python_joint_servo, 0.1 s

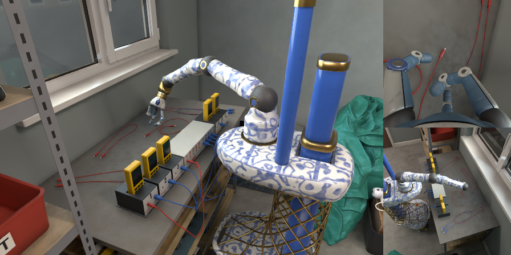R joints 28 72 20 51 22 64 -30, 690 -63 831, 17 60 -78, 99 -9 15, 54, tips 0 -39 140, -18 -10 95, -39 22 147. Torso joints 528. Base. Camera -157 1016 1501, 42 -78 -47, -89 -46 -4
arm.servo_j([0.491, 1.255, 0.343, 0.889, 0.385, 1.114, -0.519])
arm.gripper.move(0.054)
arm.move_thumb(0.000, -0.039, 0.140)
arm.move_index(-0.018, -0.010, 0.095)
arm.move_middle(-0.039, 0.022, 0.147)
torso.move(0.528)
base.move(0.000, 0.000, 0.000)

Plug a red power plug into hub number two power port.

arm.servo_j([0.493, 1.251, 0.344, 0.895, 0.386, 1.112, -0.520])
arm.move_thumb(0.000, -0.040, 0.140)
arm.move_middle(-0.039, 0.023, 0.147)
base.move(0.015, 0.000, 0.000)
